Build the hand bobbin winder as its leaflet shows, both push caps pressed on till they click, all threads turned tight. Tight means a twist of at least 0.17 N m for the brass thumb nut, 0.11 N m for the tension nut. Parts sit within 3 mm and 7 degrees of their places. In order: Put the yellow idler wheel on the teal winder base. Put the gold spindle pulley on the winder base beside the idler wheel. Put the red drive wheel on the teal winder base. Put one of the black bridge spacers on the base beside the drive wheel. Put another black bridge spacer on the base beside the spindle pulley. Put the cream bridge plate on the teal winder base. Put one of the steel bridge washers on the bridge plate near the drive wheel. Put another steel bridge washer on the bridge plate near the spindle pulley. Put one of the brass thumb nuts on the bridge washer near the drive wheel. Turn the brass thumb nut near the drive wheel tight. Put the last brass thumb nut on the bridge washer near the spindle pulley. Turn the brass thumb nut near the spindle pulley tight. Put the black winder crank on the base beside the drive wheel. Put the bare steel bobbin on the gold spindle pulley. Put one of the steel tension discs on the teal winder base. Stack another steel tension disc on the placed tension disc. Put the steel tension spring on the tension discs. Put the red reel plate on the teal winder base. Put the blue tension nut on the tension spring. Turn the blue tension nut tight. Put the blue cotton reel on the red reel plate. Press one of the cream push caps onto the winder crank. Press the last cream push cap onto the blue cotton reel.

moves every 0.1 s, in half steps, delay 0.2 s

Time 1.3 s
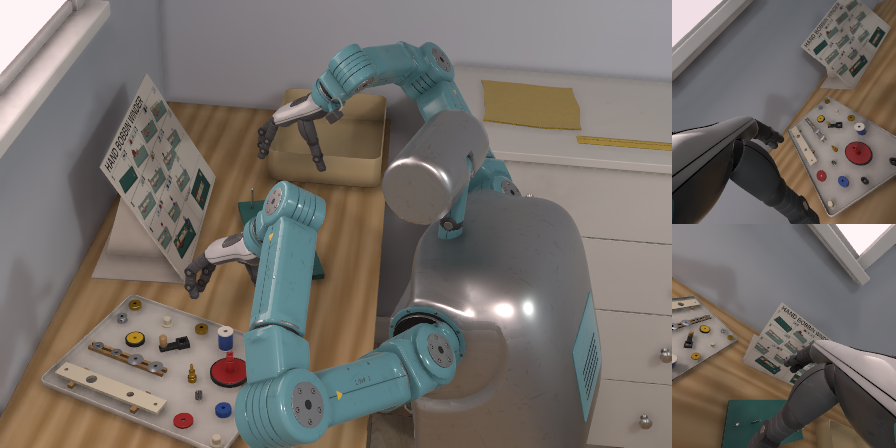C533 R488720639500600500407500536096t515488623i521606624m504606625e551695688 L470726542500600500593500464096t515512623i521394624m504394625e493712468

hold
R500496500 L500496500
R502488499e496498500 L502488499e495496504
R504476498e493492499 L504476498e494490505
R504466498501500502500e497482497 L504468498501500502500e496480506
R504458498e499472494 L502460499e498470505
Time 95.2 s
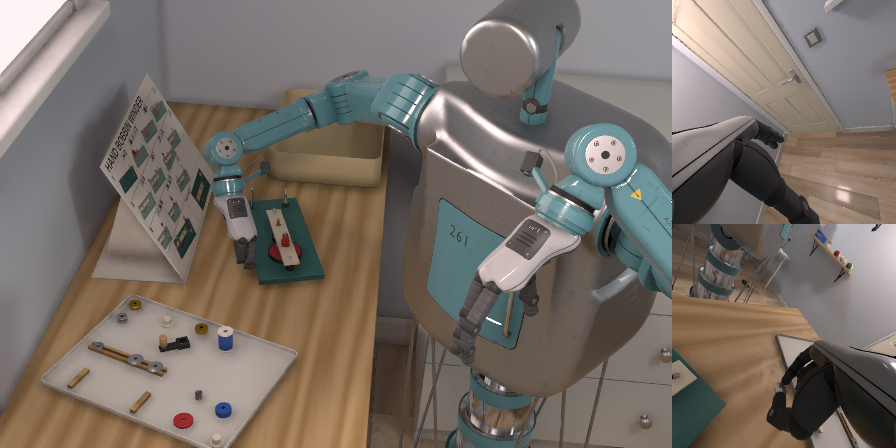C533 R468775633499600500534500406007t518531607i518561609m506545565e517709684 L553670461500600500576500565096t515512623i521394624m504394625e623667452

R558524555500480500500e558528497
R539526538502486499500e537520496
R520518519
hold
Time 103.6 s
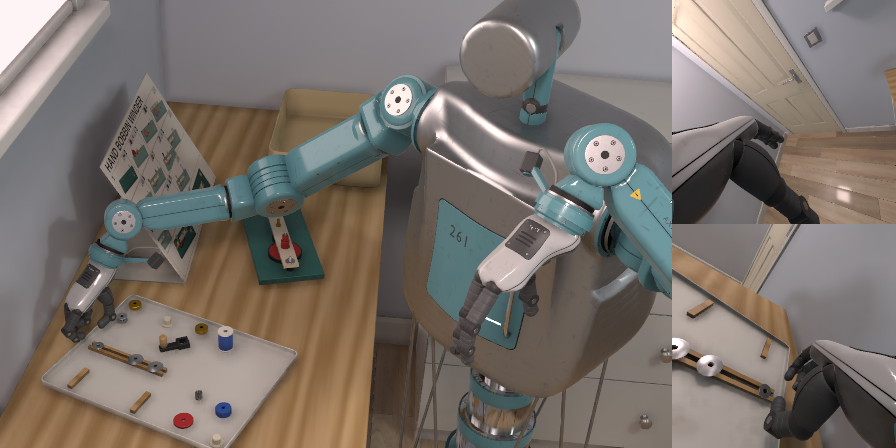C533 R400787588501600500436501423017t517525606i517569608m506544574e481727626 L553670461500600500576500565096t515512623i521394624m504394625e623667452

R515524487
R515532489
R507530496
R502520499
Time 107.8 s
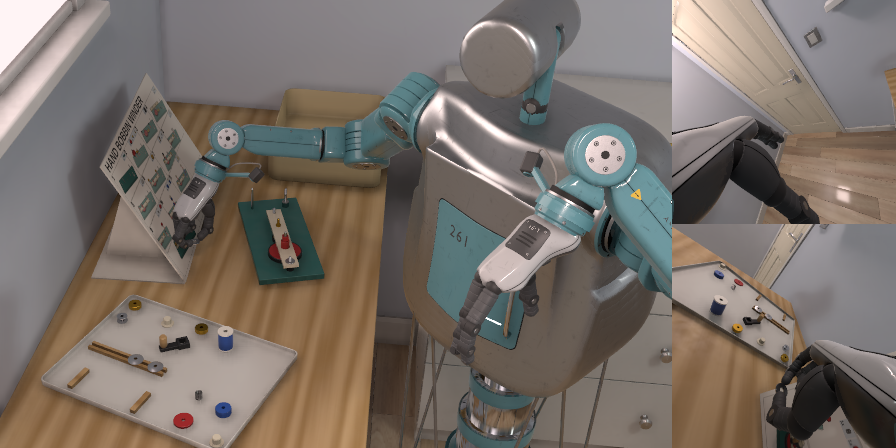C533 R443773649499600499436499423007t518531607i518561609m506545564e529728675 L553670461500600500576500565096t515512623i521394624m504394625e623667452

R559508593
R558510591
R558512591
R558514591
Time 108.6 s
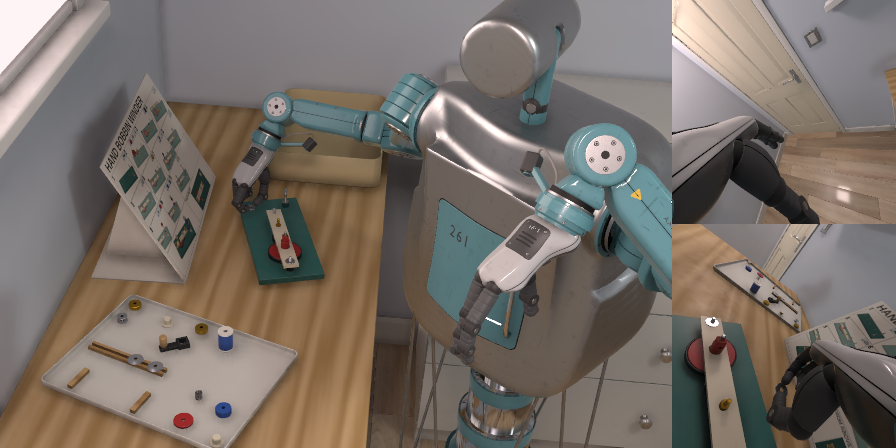C533 R468778688499600499436499423007t518531607i518561609m506545564e545724679 L553670461500600500576500565096t515512623i521394624m504394625e623667452

R519518530
R509510511
hold
hold
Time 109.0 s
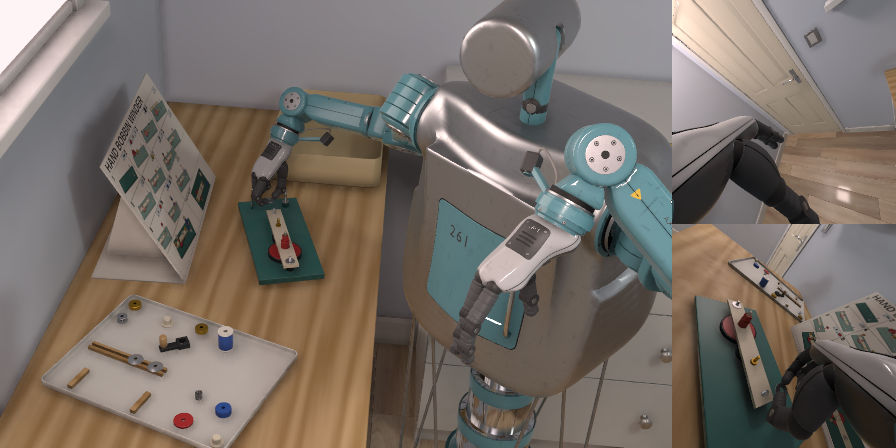C533 R475781698499600500436499423007t518531607i518561609m506545564e545723680 L553670461500600500576500565096t515512623i521394624m504394625e623667452

R511512496500500496500
R521520493496500493500
R517516493
hold
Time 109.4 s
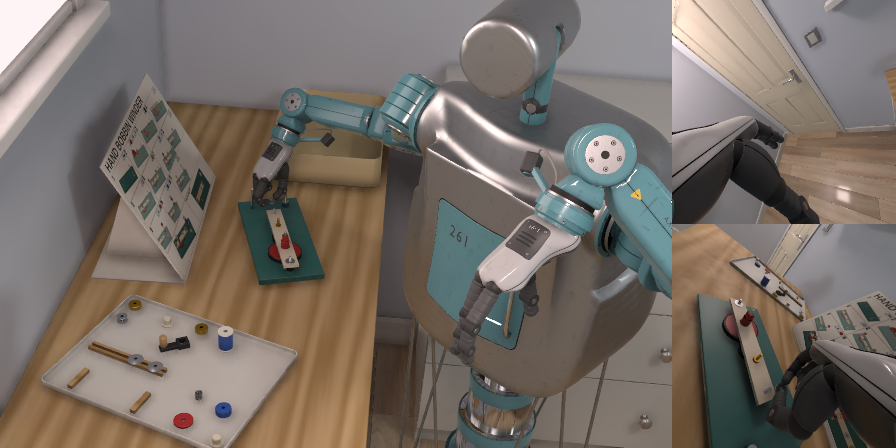C533 R476783697502600499436501423007t518531607i518561609m506545564e546723680 L553670461500600500576500565096t515512623i521394624m504394625e623667452

R500500500
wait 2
R497502499498500501500
R496508500
R497514499498500501500
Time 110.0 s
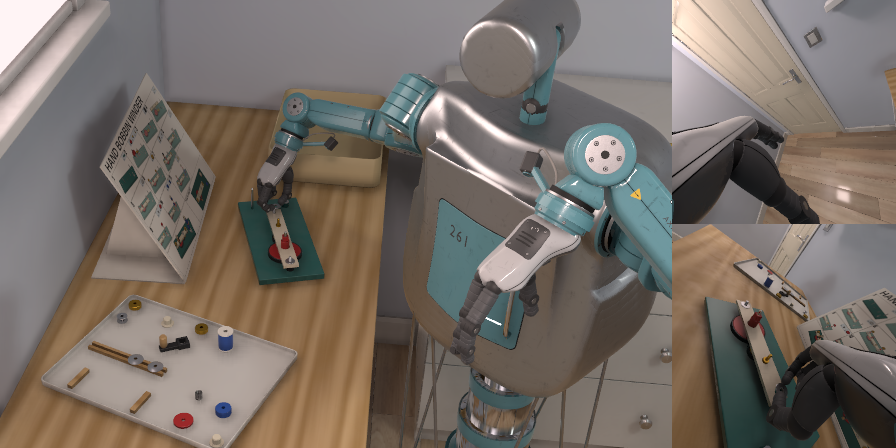C533 R478784696503600498436500423007t518531607i518561609m506545564e546724679 L553670461500600500576500565096t515512623i521394624m504394625e623667452

R500518500
R500518500
hold
R500502500t500502499i500497499
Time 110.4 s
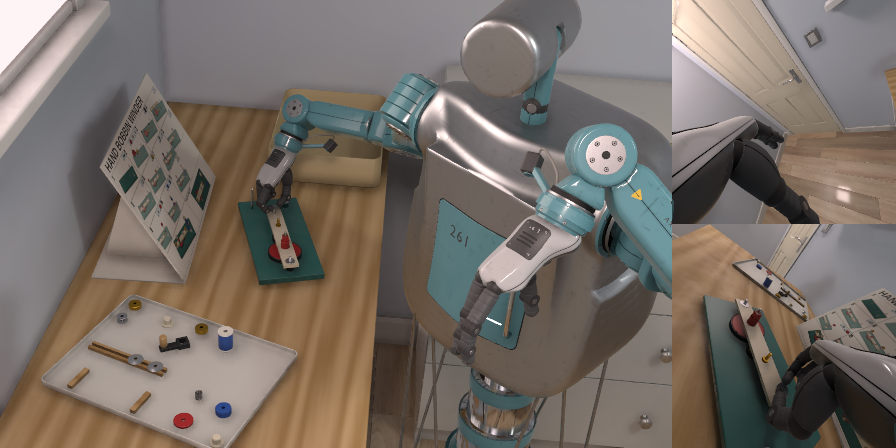C533 R477786696502600497436499423005t518532606i519558607m506545564e545725679 L553670461500600500576500565096t515512623i521394624m504394625e623667452

Rt500502500i500498500
hold
Rt500501500i500497499
Rt500502500
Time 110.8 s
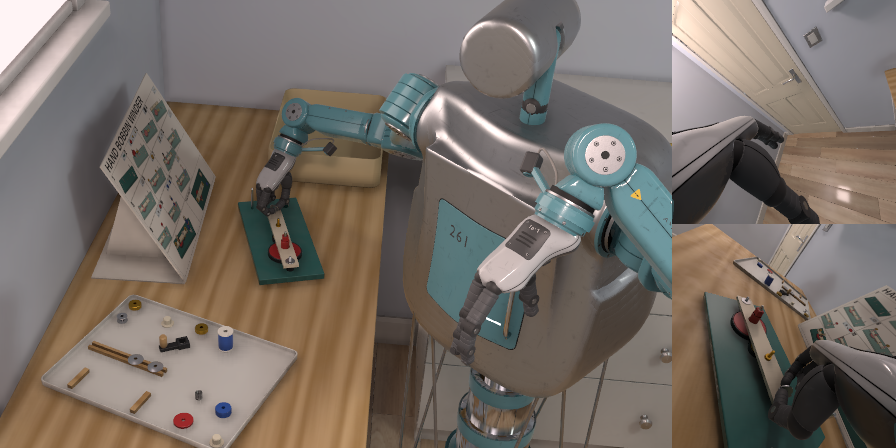C533 R477787696502600497436499423001t518535605i519556607m506545564e544725679 L553670461500600500576500565096t515512623i521394624m504394625e623667452

hold
Ri501496499
hold
hold
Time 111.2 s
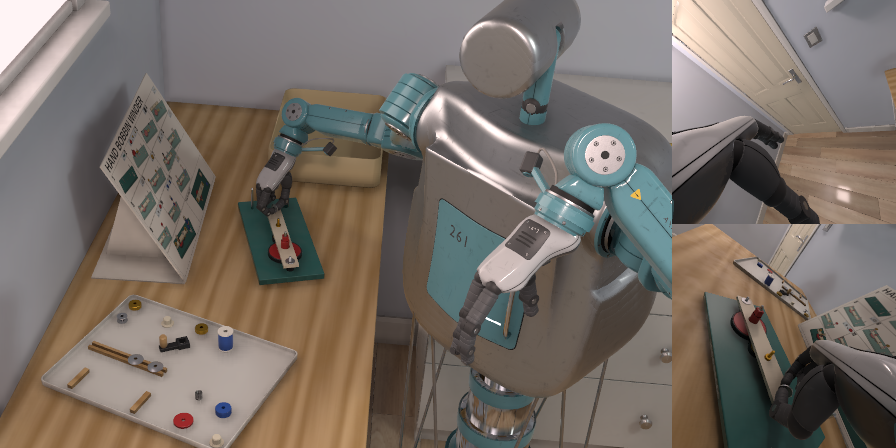C533 R477787696502600497436499423000t518536605i519556607m506545564e545725679 L553670461500600500576500565096t515512623i521394624m504394625e623667452

hold
hold
hold
hold
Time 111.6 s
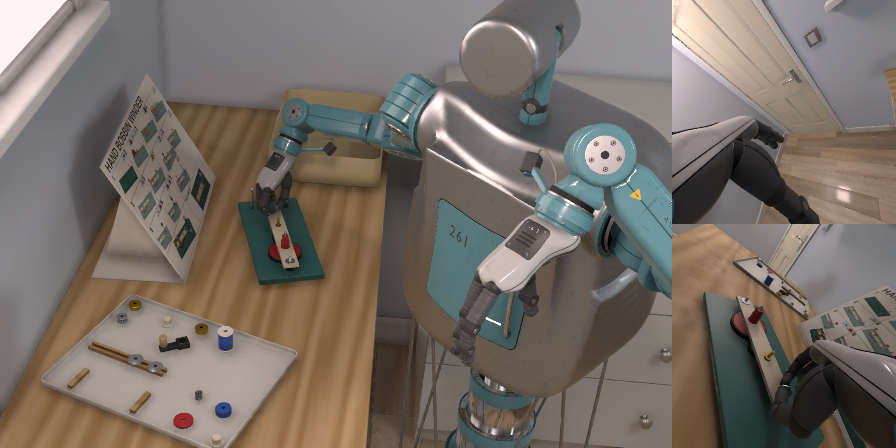C533 R477787696502600497436499423000t518537605i519556608m506545564e544725679 L553670461500600500576500565096t515512623i521394624m504394625e623667452

R501490502
R499478503
R497476506t500502499i500496498
R498486505t500501500
Rt500501500i500498500
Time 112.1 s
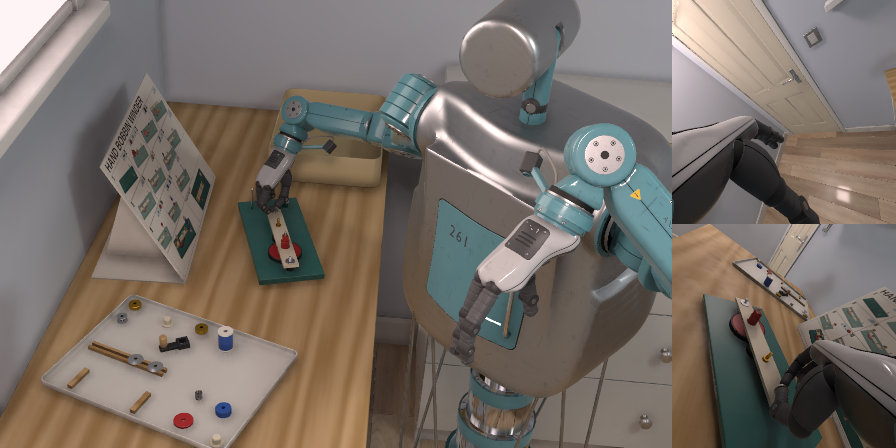C533 R477784696502600497436499423000t518537605i519554607m506545564e545724679 L553670461500600500576500565096t515512623i521394624m504394625e623667452

Rt500500502i500500502m500499510
R500498500t500503502i500499502
R500488500504500503500i500499501
R502476499506500503500t500504501
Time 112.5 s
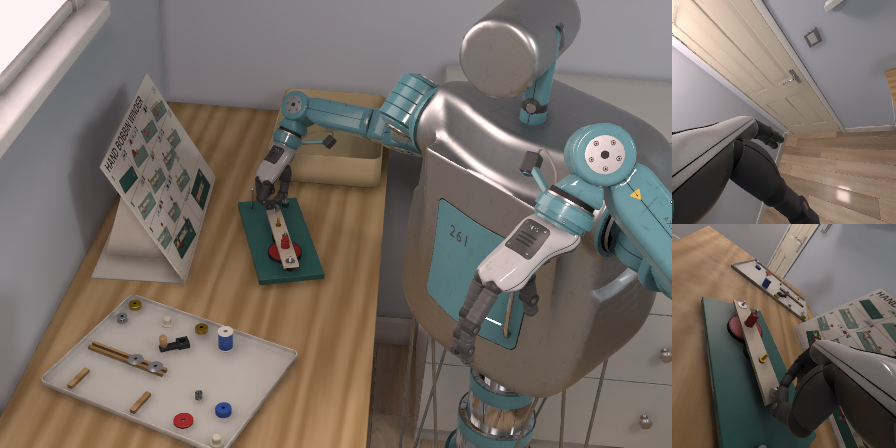C533 R477783697502600497436499423000t518538605i519552608m506543569e545723680 L553670461500600500576500565096t515512623i521394624m504394625e623667452

R502464499505500504500t500501499i500498499
R500460500t500502498i501496498m500500498
R500474500m500500497
Rm500500497
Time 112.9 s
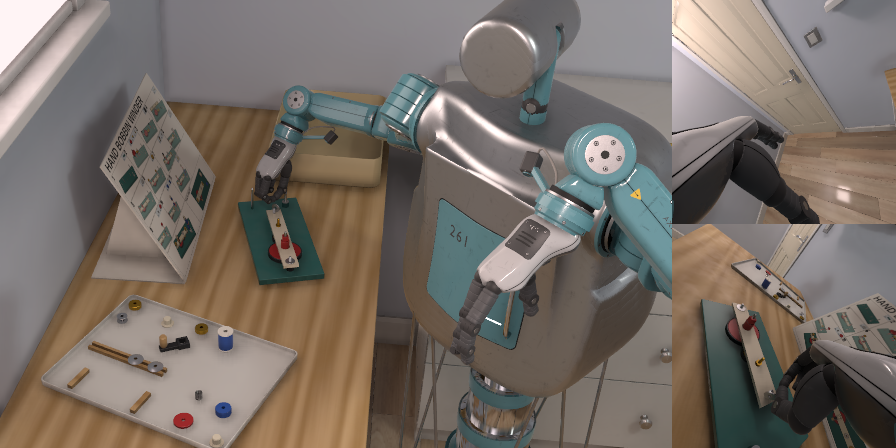C533 R477779697500600500436500423000t518540607i519552609m506544574e548722680 L553670461500600500576500565096t515512623i521394624m504394625e623667452

Rm500500497
R500500500m500500497
hold
Rt500501500i499500501
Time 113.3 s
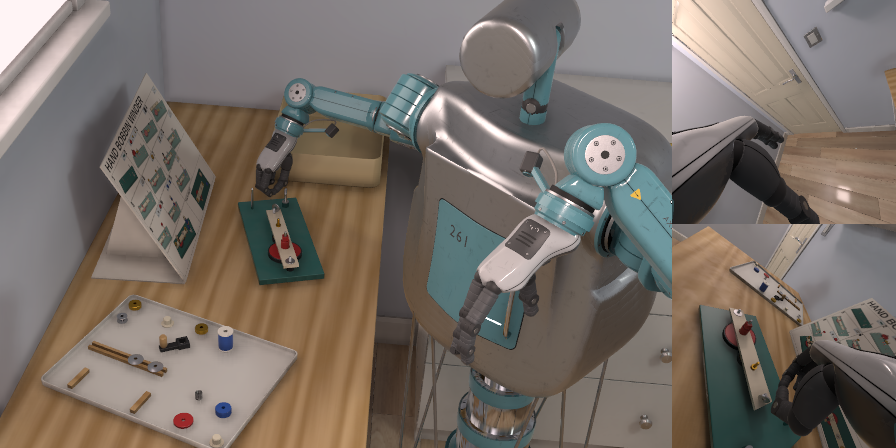C533 R477775697500600500436500423000t518540606i520551608m506544570e549721681 L553670461500600500576500565096t515512623i521394624m504394625e623667452

Rt500493508i497511511m500500501
Rt499474517i495533518m500500503
Rt499456517i495548514m500500502
Rt497459510i497542504m500500502
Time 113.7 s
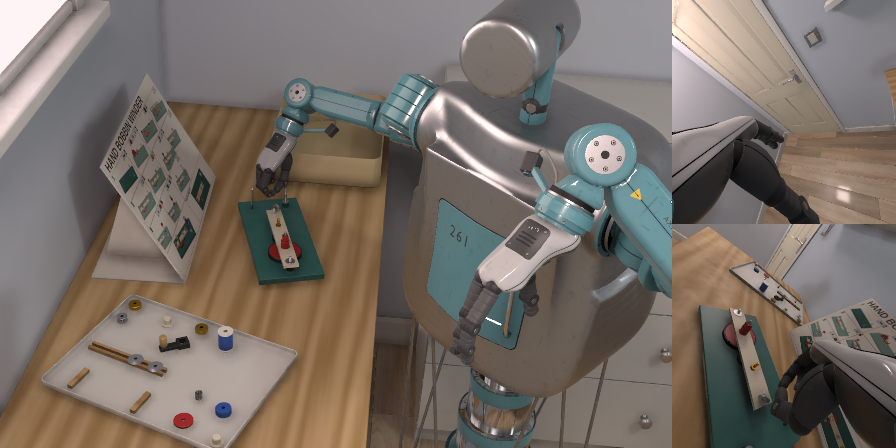C533 R477775697500600500436500423000t518537611i518556615m507544569e549721681 L553670461500600500576500565096t515512623i521394624m504394625e623667452

Rt500474501i501524497m500500504
Rt499487498
hold
hold
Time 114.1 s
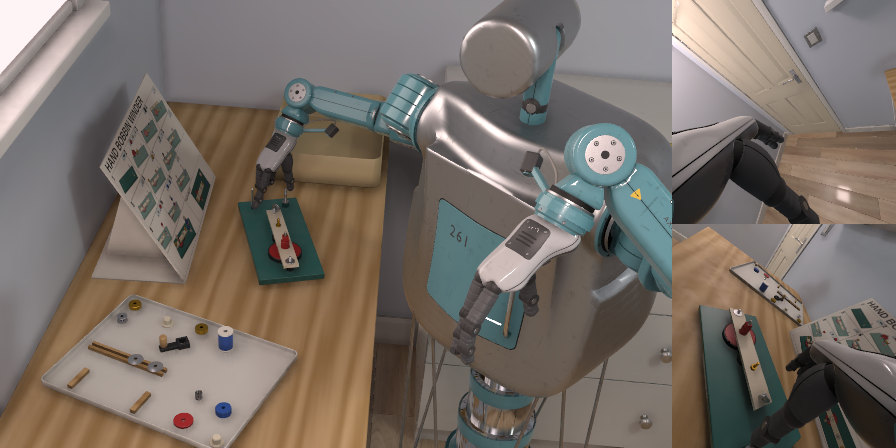C533 R477775697500600500436500423066t516491624i515601625m506543574e549721681 L553670461500600500576500565096t515512623i521394624m504394625e623667452

hold
hold
Rt500499500
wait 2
R499500498507512501500t500502501i500502499
R501500497513524502500t500504501i499500500
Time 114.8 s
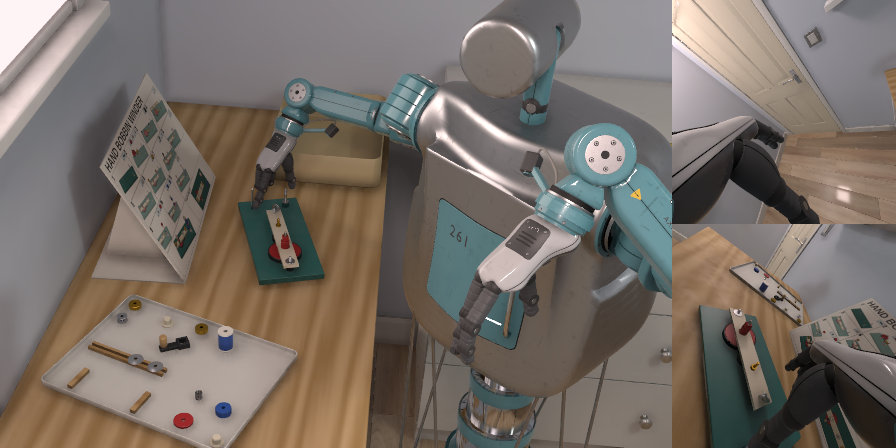C533 R477775697500600500436500423070t515488623i515601625m506544575e549721681 L553670461500600500576500565096t515512623i521394624m504394625e623667452

R503498496515528503500t500504501i500499500m500500499
R501498497515528503500t500507502i500496501m500500497
R499500498517528502500t500503501i500499500m499500500
R501500497517528502500t500506501i500498501m500500499
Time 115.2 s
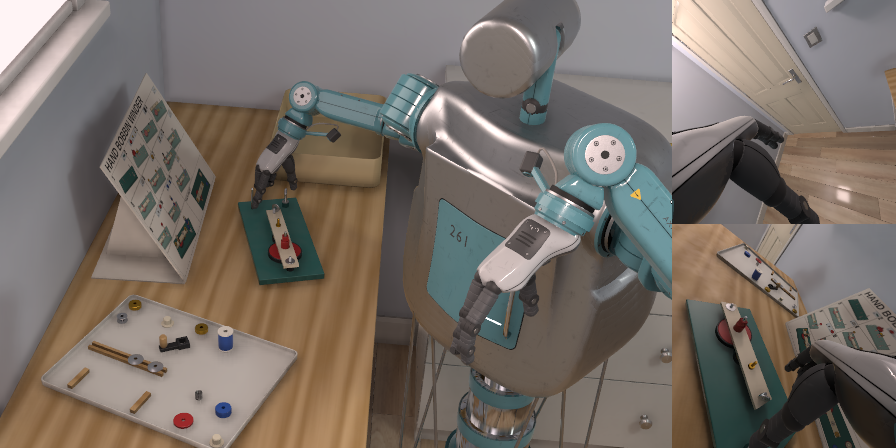C533 R477775697499600509424505435065t515492624i515599626m506544574e556723678 L553670461500600500576500565096t515512623i521394624m504394625e623667452

R503500496515528503500t500500499i500501499m500500502
R501500497515528503500t500502499i500497499m500500501
R499500498515528503500t500502499
R498500497516528505500t500504500i500496500
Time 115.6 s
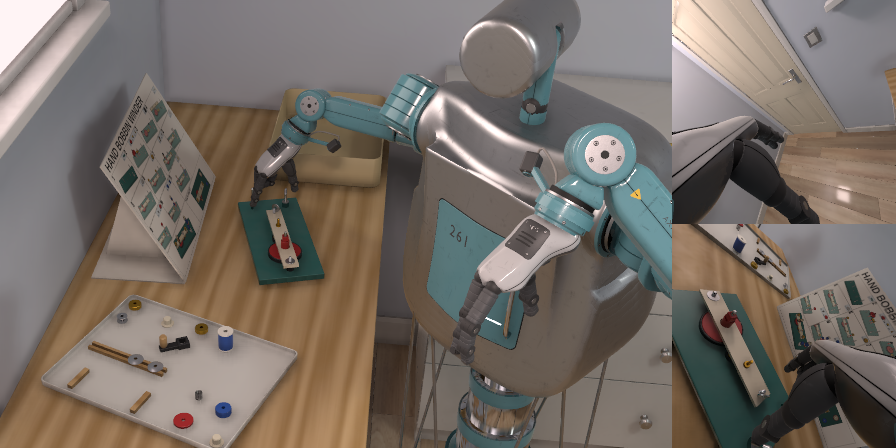C533 R477775697501598521412511453059t516496625i515597626m506544574e563725675 L553670461500600500576500565096t515512623i521394624m504394625e623667452

R500500496516528505500t500505500i500496500
R500500496515528503500
R501500497515528503500t500507501i500493501m500500497
R499500498517528502500t500504500i500496500m501500500
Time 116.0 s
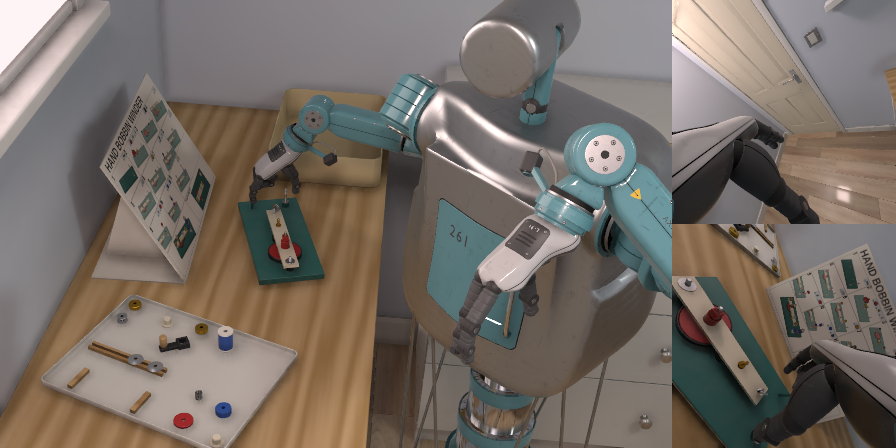C533 R477775697503595530405513471054t516500624i515593625m506544574e565727671 L553670461500600500576500565096t515512623i521394624m504394625e623667452

R499500498517528502500t500504500i500496500m500500501
R499500498515528503500
R498502497515528503500t500503500i500496500
R499502498517528502500t500504500i500496500
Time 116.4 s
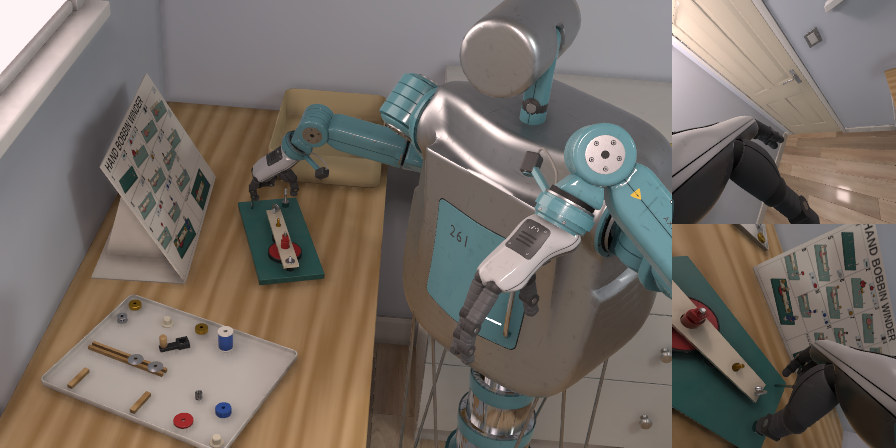C533 R477775697509591540401513493045t516506625i515587626m507543574e566733666 L553670461500600500576500565096t515512623i521394624m504394625e623667452

R499502498517528502500i500496500
R499500498517528502500t500505500i500496500
R499500498517528502500i500495500
R499502498517528502500t500506500i500495500
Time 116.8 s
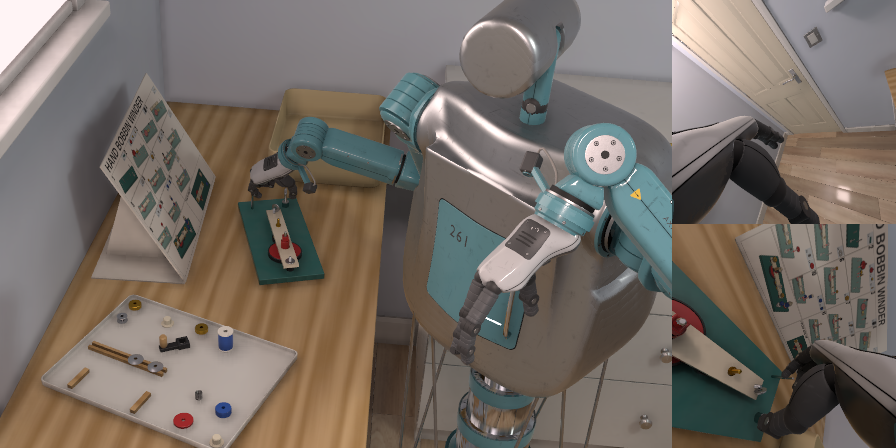C533 R477775696517586549402510517039t516509625i515582626m506544575e562741657 L553670461500600500576500565096t515512623i521394624m504394625e623667452

R499502498517528502500t500503500i500495500
R497502499517528502500t500505500i500495500
R497502499515528503500i500495500
R497502499515526503500t500504500i500494500
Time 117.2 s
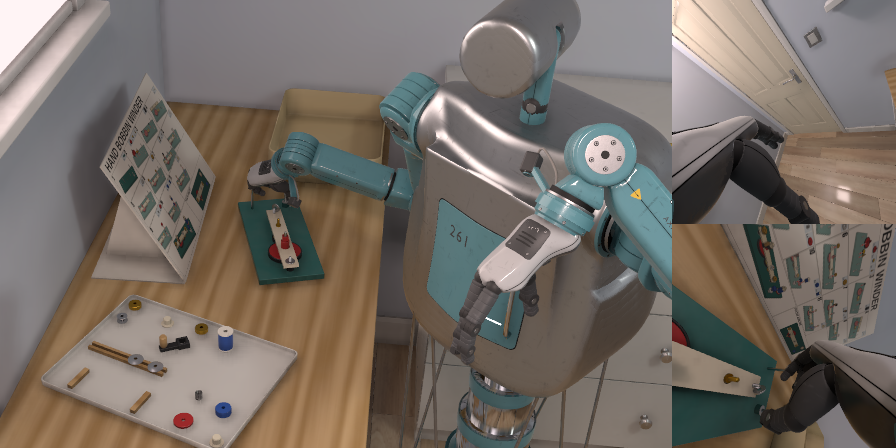C533 R477775696525581554407506535031t516514625i515577626m506544575e558745652 L553670461500600500576500565096t515512623i521394624m504394625e623667452

R502510499510518501500t500504500
R502516499t500504500
R502512499t499505500
Rt500502499i500497499m500500499
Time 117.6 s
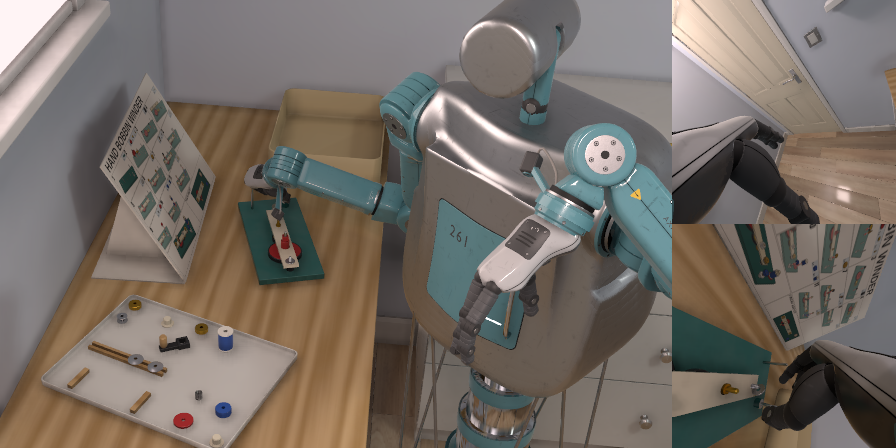C533 R477775696534576556414500552024t516518625i516571626m506544575e553749646 L553670461500600500576500565096t515512623i521394624m504394625e623667452

Rt500505499i500493499m500500497
R500500500t500502500i499500500m500500499
Rm500500501
hold
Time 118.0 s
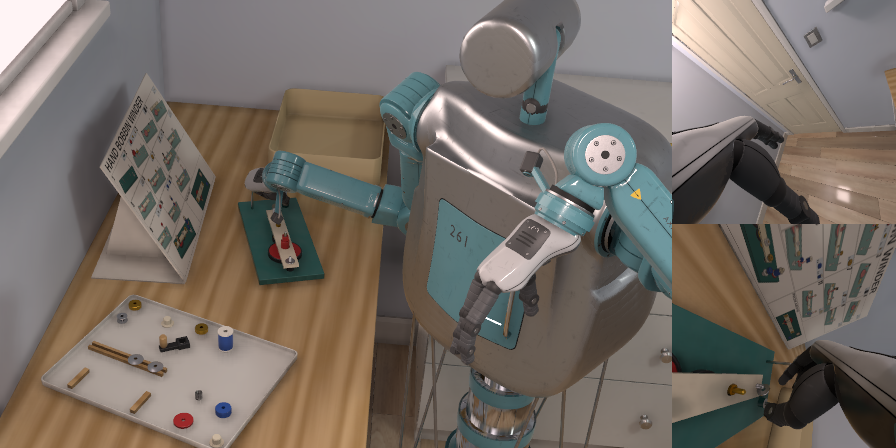C533 R477777696534576556415500552017t516523624i516567625m506544573e553749646 L553670461500600500576500565096t515512623i521394624m504394625e623667452

Ri500501500m500500501
hold
hold
R500510500
R500518500
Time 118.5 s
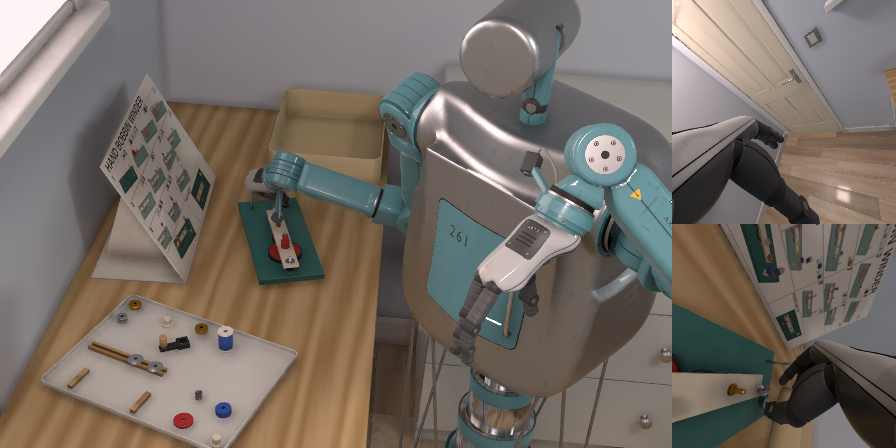C533 R477777696534576556415500552018t515524625i515570625m506543574e553749646 L553670461500600500576500565096t515512623i521394624m504394625e623667452

R500522500
R500520500
R500516500
R500512500
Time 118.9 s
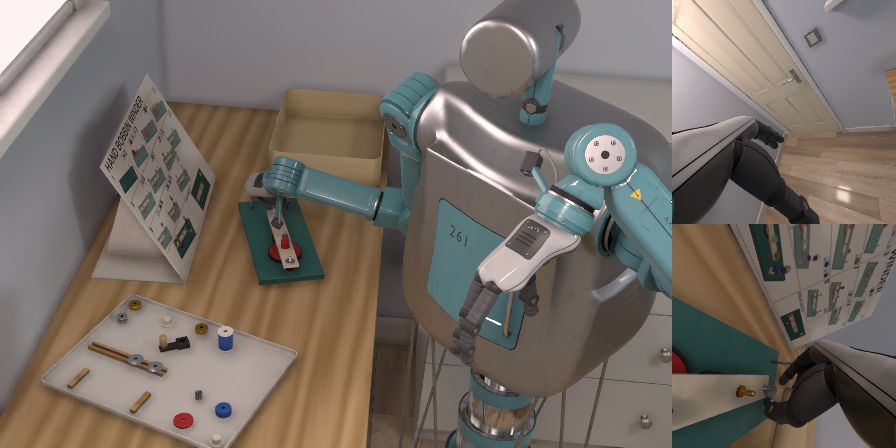C533 R478781696534576556415500552018t515524625i515570625m506543574e553749645 L553670461500600500576500565096t515512623i521394624m504394625e623667452

R500508500
hold
hold
Rt500503500i500497500
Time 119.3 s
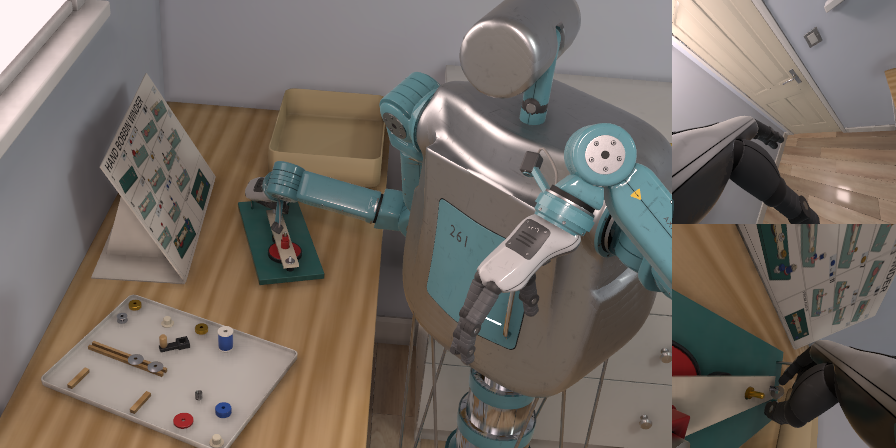C533 R478783696534576556415500552018t515524625i515570625m506543574e553750644 L553670461500600500576500565096t515512623i521394624m504394625e623667452

Rt500506500i500495500
Ri500495500
Rt500505500i500495500
Rt499504500i500495500
Rt499504500i500495500
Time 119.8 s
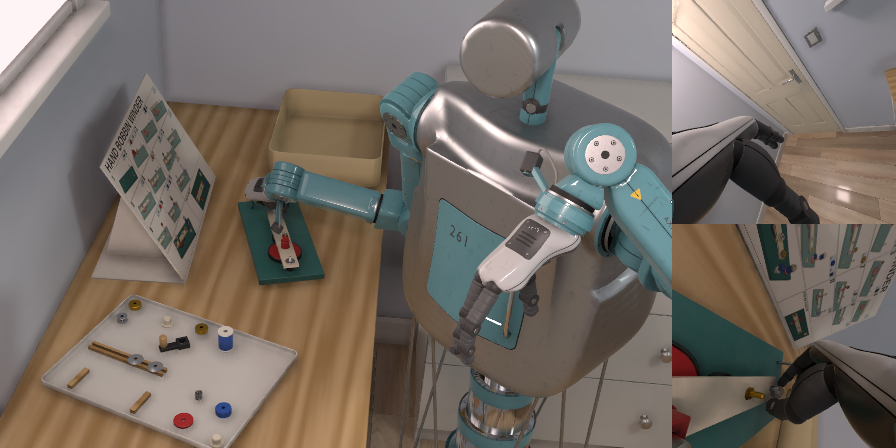C533 R478783696534576556415500552010t516530625i515565626m506543574e553750644 L553670461500600500576500565096t515512623i521394624m504394625e623667452

Rt500501500i500499500
Rt501504498i501495498m500500499
Rt501508497i501492497m500500497
hold
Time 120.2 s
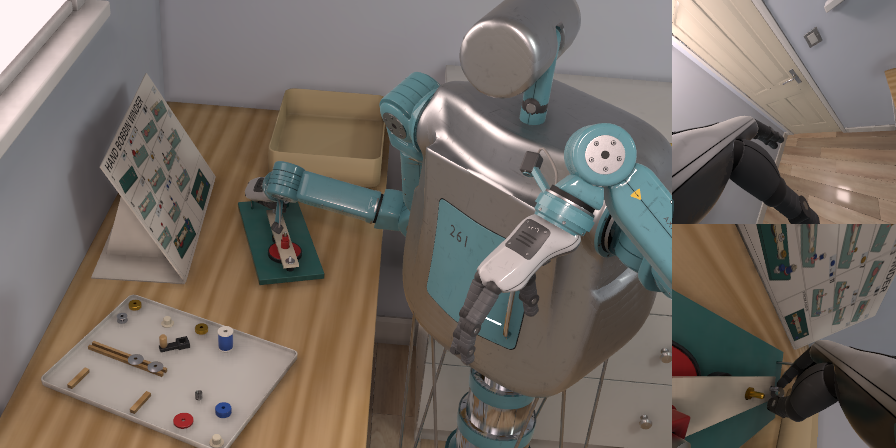C533 R478783696534576556415500552008t515531625i515563626m506543574e553750644 L553670461500600500576500565096t515512623i521394624m504394625e623667452

Rt501508498m500500497
Rm500500497
Rm500500497
Rm500500497
hold
Rm500500497
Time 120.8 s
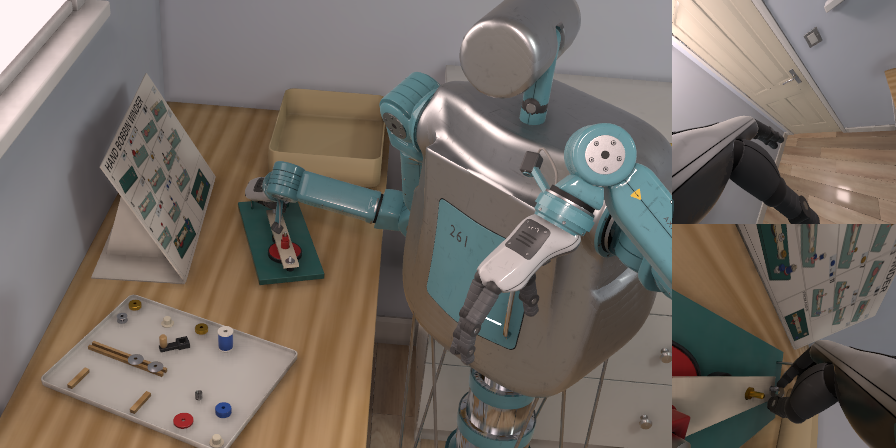C533 R478783696534576556415500552007t515531624i515562625m506544568e553750644 L553670461500600500576500565096t515512623i521394624m504394625e623667452

R500498500
R500492500
R500488500498500501500m500500497
R500484500493500504500
R501484502484500509500
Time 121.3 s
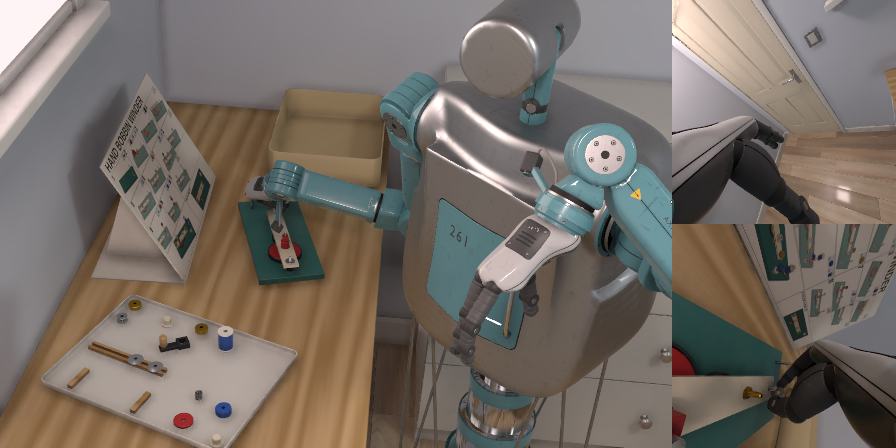C533 R477782696534576556415500552007t515531624i515562625m506544566e553750644 L553670461500600500576500565096t515512623i521394624m504394625e623667452

R502486503477500515500m500501498
R503490505471500518500
R503492505469500518500
R503494505467500519500
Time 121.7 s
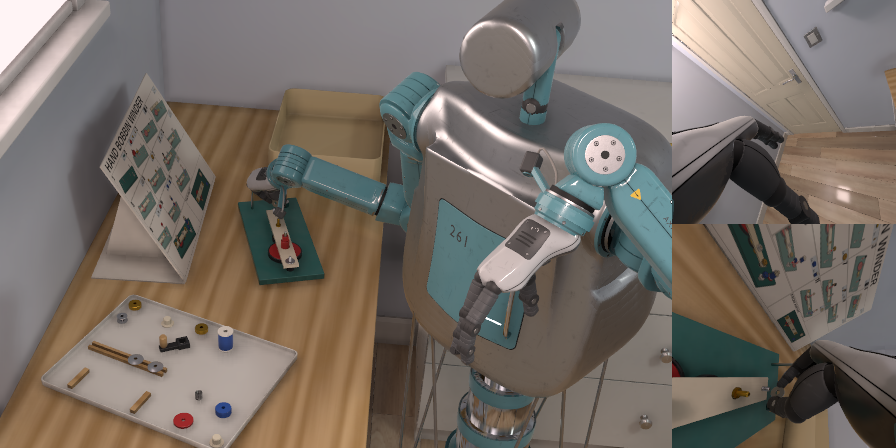C533 R477779696527585546415500552007t515531624i515562625m506544563e554749646 L553670461500600500576500565096t515512623i521394624m504394625e623667452

R502496503468500520500
R505496504470500519500
R505498504470500519500
R503500505468500520500
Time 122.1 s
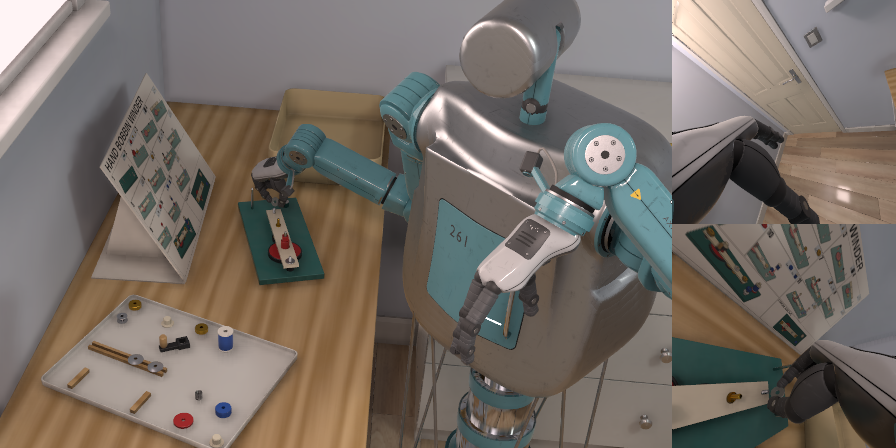C533 R478778696513597522414500552007t515531624i515562625m506545562e558747648 L553670461500600500576500565096t515512623i521394624m504394625e623667452

R503500505468500520500
R503500505470500519500
R503500505469500518500
R503502505467500519500
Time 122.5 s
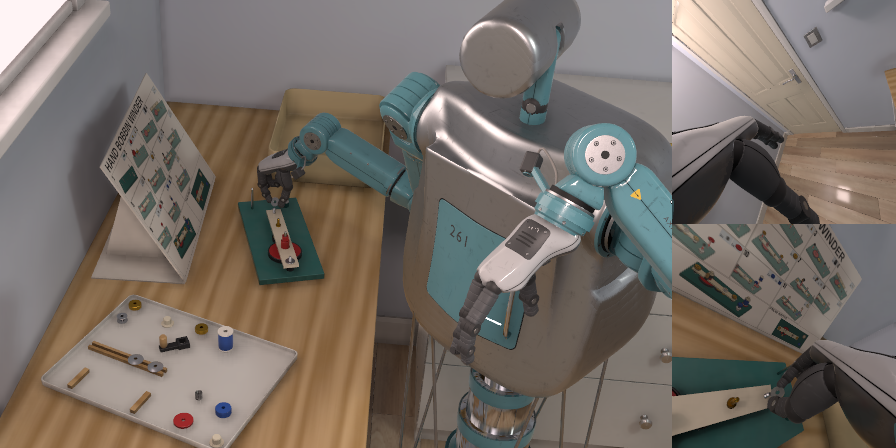C533 R478778696499600499414500552007t515531624i515562625m506545562e560746650 L553670461500600500576500565096t515512623i521394624m504394625e623667452

R503502505468500520500
R503504505470500519500
R503504505470500519500
R503506505470500519500
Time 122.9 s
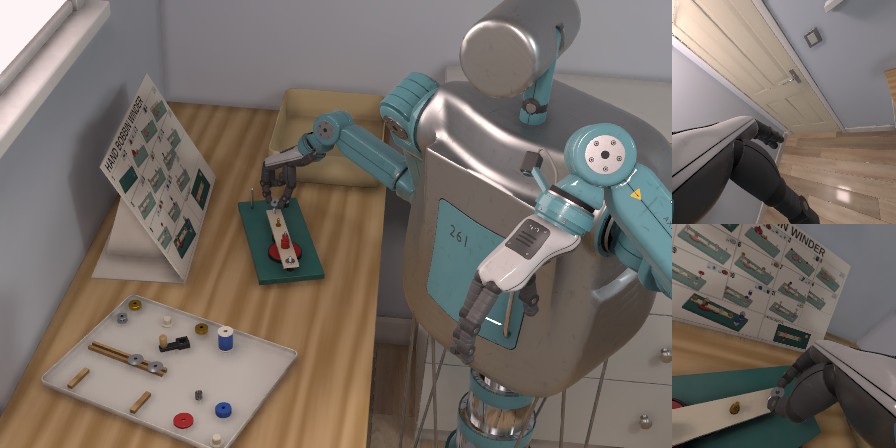C533 R478779696485596476414500552007t515531624i515562625m506545562e561744652 L553670461500600500576500565096t515512623i521394624m504394625e623667452

R503506505470500519500
R502508503469502518500
R502508503467502519500
R502508503468500520500
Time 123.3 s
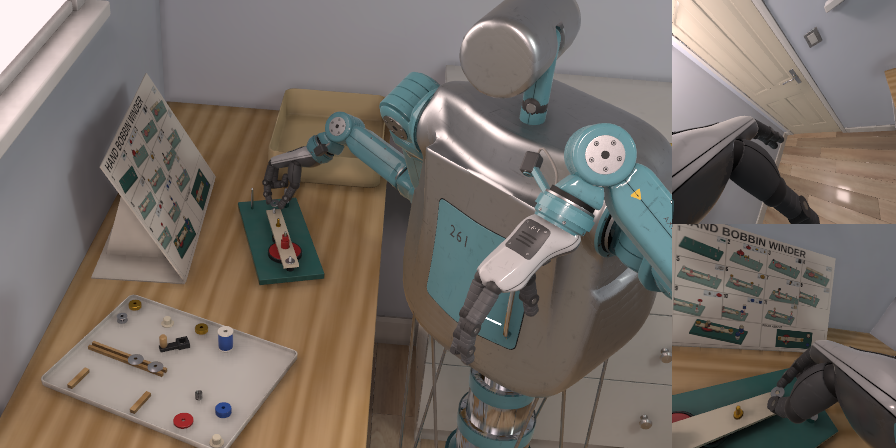C533 R478780697473585455415500552007t515531624i515562625m506545562e559744653 L553670461500600500576500565096t515512623i521394624m504394625e623667452

R502508503470500519500
R501508502477500515500
hold
hold
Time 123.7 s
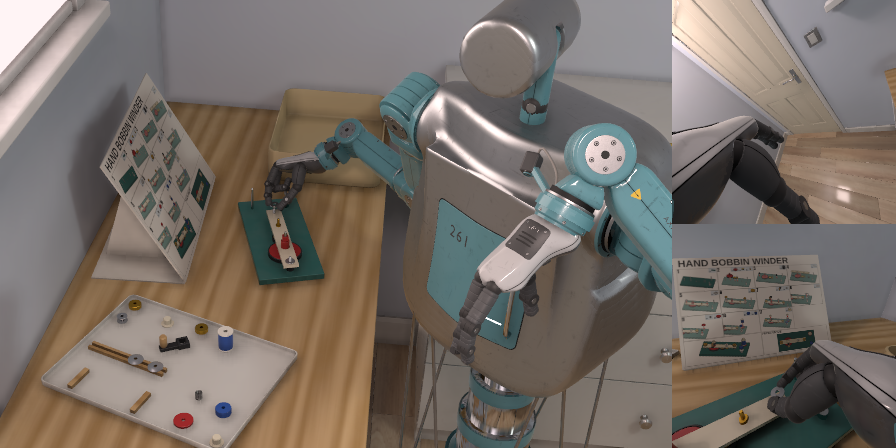C533 R478781697462569439415500552007t515531624i515562625m506545562e555744655 L553670461500600500576500565096t515512623i521394624m504394625e623667452

hold
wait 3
R503504501
R504508500
hold
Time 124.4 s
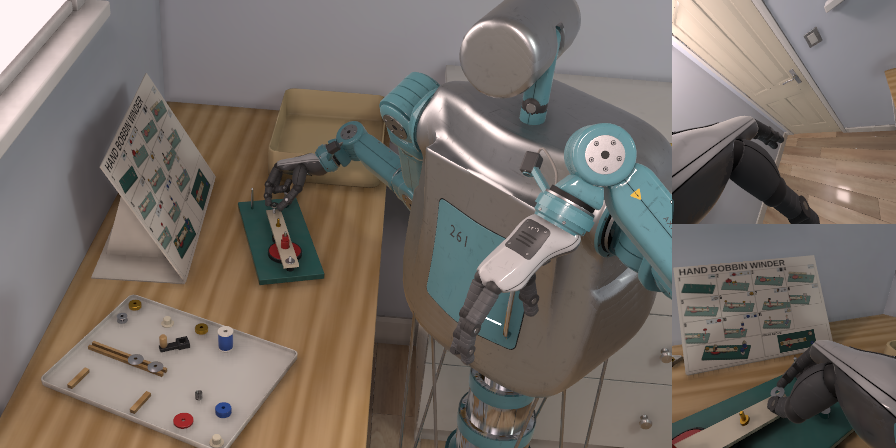C533 R478781697462568438415499552007t515531624i515562625m506545562e555744655 L553670461500600500576500565096t515512623i521394624m504394625e623667452

hold
R500502500
hold
hold
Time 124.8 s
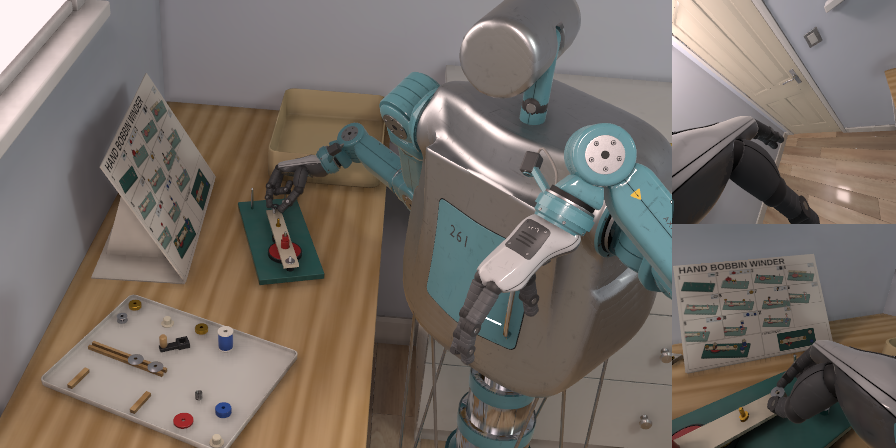C533 R478782697462569438415499552007t515531624i515562625m506545562e555744655 L553670461500600500576500565096t515512623i521394624m504394625e623667452

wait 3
R498502501
R497504502
hold
R500504500
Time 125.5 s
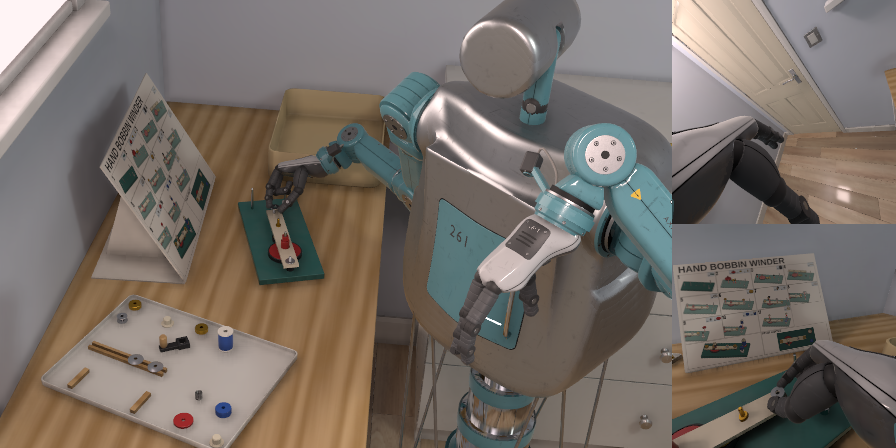C533 R478782697462568438415499552007t515531624i515562625m506545562e555744655 L553670461500600500576500565096t515512623i521394624m504394625e623667452

R500504500
R500506500
hold
hold
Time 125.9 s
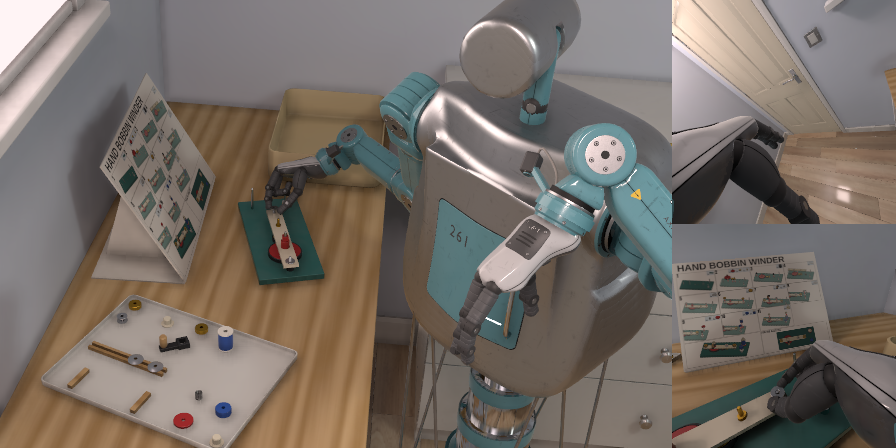C533 R478783697462568438415499552007t516531624i515562625m506545562e554744655 L553670461500600500576500565096t515512623i521394624m504394625e623667452

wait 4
Rt500504499i500497499
Rt499500500i500499500
Rt500499500i500501500
Rt500498500i500501500
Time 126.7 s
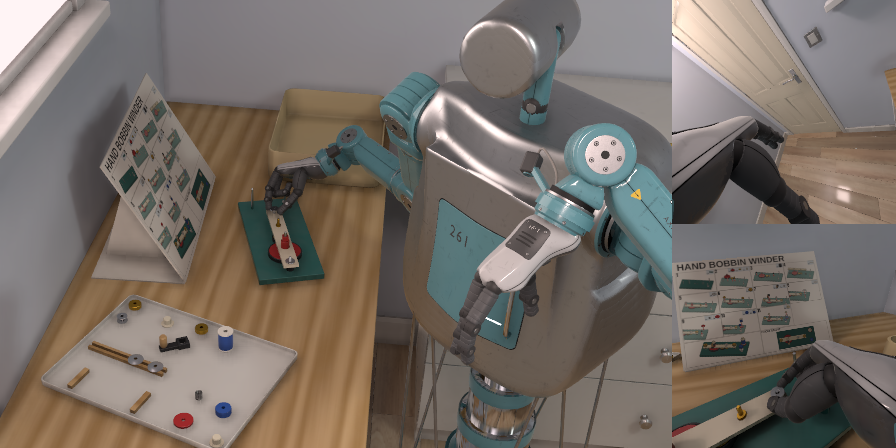C533 R478783697462569438415499552007t516531624i515562625m506545562e554744655 L553670461500600500576500565096t515512623i521394624m504394625e623667452

Rt500497500i500502500
Rt500497500i500503500
Rt500495500i500505500
Rt500495500i500503500
